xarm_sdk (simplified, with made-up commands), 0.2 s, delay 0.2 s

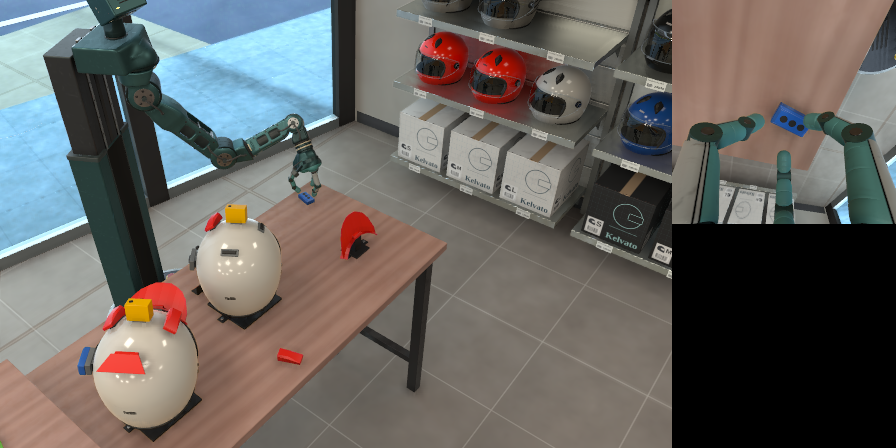R 554 149 60, 0 0 -100, -71 70 0, 53, tips 0 -35 152, 30 18 153, -30 17 152. Base. Camera 998 -1718 1424, -14 77 -62, 99 17 -1
arm.set_servo_cartesian([553.9, 148.5, 59.5, 179.8, 0.1, -134.4])
arm.set_gripper_position(307)
arm.move_thumb(0.0, -35.2, 152.2)
arm.move_index(30.5, 17.6, 152.8)
arm.move_middle(-29.9, 17.3, 151.9)
base.move(0.0, 0.0, 0.0)

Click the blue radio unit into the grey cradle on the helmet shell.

arm.set_servo_cartesian([552.5, 148.1, 39.2, 179.8, 0.2, -134.5])
arm.set_gripper_position(306)
arm.move_thumb(0.0, -34.9, 152.4)
arm.move_index(30.6, 17.1, 152.9)
arm.move_middle(-30.0, 17.2, 151.5)
base.move(-0.1, 0.0, 0.0)
